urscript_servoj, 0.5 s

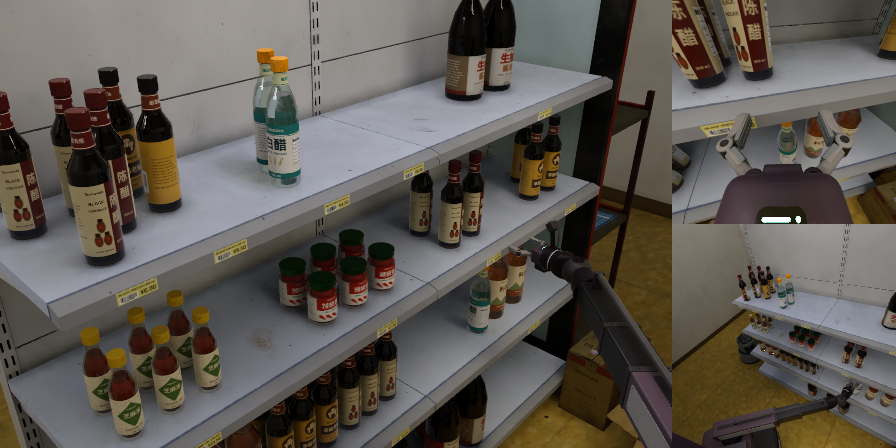R joints 91 136 157 -93 33 -88, 144 -938 373, 54 -84 -3, -84 -54 1, 70. Torso joints 409. Camera 645 664 1247, 1 -89 -45, -100 0 -1
servoj([1.5840, 0.136, 0.157, -1.6285, 0.5794, -1.5296])
rq_move(0)
set_torso([0.409])

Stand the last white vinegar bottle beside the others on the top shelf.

servoj([1.5848, 0.136, 0.157, -1.5975, 0.5798, -1.5553])
set_torso([0.352])
